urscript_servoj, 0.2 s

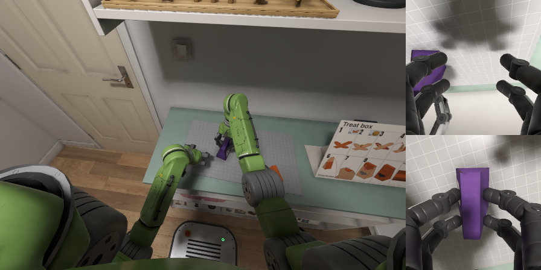R joints -17 7 62 38 125 146 68, 526 -43 889, -10 3 -99, 31 95 0, 23, tips 19 -21 146, 18 18 145, -18 19 145, -18 -22 145. L joints -16 -37 43 112 32 -100 -61, 451 86 889, 55 -18 -82, 31 95 -1, 60, tips 18 38 146, 18 -38 146, -18 -38 146, -18 38 146. Torso joints 694. Base. Camera 106 11 1532, 58 9 -81, 15 -99 0
servoj([-0.3026, 0.1171, 1.0800, 0.6692, 2.1836, 2.5481, 1.1888]) # right
rq_move(209) # right
set_thumb([0.019, -0.021, 0.146]) # right
set_index([0.018, 0.018, 0.145]) # right
set_middle([-0.018, 0.019, 0.145]) # right
set_ring([-0.018, -0.022, 0.145]) # right
servoj([-0.2759, -0.6441, 0.7578, 1.9480, 0.5622, -1.7376, -1.0718]) # left
rq_move(134) # left
set_thumb([0.018, 0.038, 0.146]) # left
set_index([0.018, -0.038, 0.146]) # left
set_middle([-0.018, -0.038, 0.146]) # left
set_ring([-0.018, 0.038, 0.146]) # left
set_torso([0.694])
set_base([0.000, 0.000, 0.0000])

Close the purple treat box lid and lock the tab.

servoj([-0.3035, 0.1145, 1.0818, 0.6709, 2.1823, 2.5479, 1.1894]) # right
rq_move(238) # right
set_thumb([0.019, -0.018, 0.145]) # right
set_index([0.018, 0.013, 0.144]) # right
set_middle([-0.018, 0.015, 0.144]) # right
set_ring([-0.018, -0.018, 0.144]) # right
servoj([-0.2767, -0.6431, 0.7618, 1.9459, 0.5574, -1.7473, -1.0662]) # left
rq_move(135) # left
set_thumb([0.018, 0.039, 0.146]) # left
set_middle([-0.018, -0.037, 0.147]) # left
set_ring([-0.018, 0.038, 0.147]) # left
set_base([0.000, 0.000, -0.0001])
